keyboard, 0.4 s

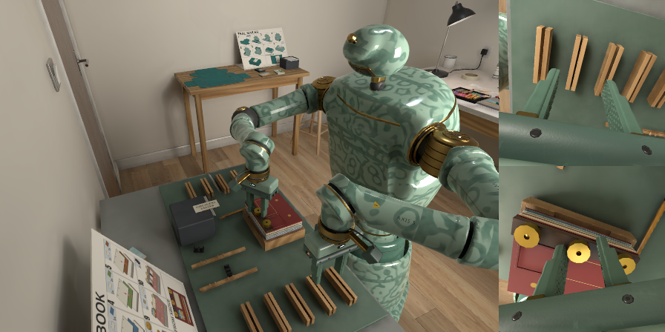R 10 604 696, 0 100 0, -84 0 54, 34. L 159 569 443, 0 100 0, -91 0 -41, 50. Base. Camera 699, -1 54 84, 100 2 0

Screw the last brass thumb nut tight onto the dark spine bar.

R> a1 q1 x34
